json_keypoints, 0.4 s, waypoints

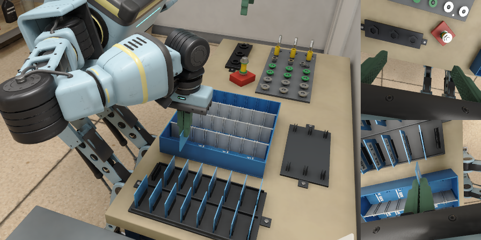R 396 -306 122, -1 -1 -100, -100 0 1, 1. L 420 260 245, -1 0 -100, 0 -100 0, 110. Base. Camera 605 -908 631, -27 75 -60, 94 34 0
{"right": {"points": [397.7, -305.5, 241.9, 406.9, -306.1, 121.8, 386.1, -306.1, 122.0]}, "left": {"points": [420.3, 259.9, 365.1, 419.7, 195.3, 244.9, 419.4, 325.3, 245.4]}, "base": [0.0, 0.0, 0.000]}

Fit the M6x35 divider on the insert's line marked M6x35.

{"right": {"points": [504.7, -193.8, 234.7, 514.3, -194.0, 114.7, 494.3, -193.9, 114.8]}, "left": {"points": [420.2, 260.1, 365.1, 419.6, 195.4, 244.9, 419.3, 325.4, 245.3]}, "base": [0.1, 0.1, 0.000]}
